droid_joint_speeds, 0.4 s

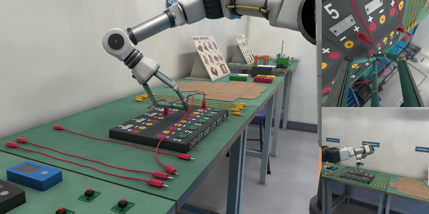R joints 111 34 -126 81 -65 111 9, 440 -266 866, -63 -35 -69, -59 -35 73, 2, tips 0 -3 196, 9 3 198, -9 3 198. Torso joints 251. Base. Camera 96 605 1102, 43 -87 -25, -90 -44 1

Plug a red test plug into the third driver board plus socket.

[-0.03, 0.00, 0.00, -0.01, -0.02, -0.02, 0.00, 1.00, 0.000, 0.000, 0.000, 0.002, 0.000, 0.001, 0.000, 0.000, 0.000, 0.000, 0.000, 0.000, 0.000]
